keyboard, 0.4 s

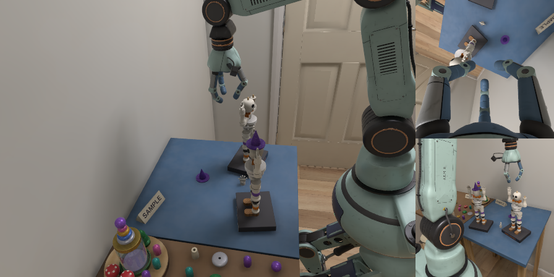R 21 428 810, 2 100 3, -97 1 25, 40, tips 0 -28 146, 24 14 146, -24 14 147. Base. Camera 1549, -5 59 81, 100 8 0

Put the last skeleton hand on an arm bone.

> a57 f44 i1 e16 j1
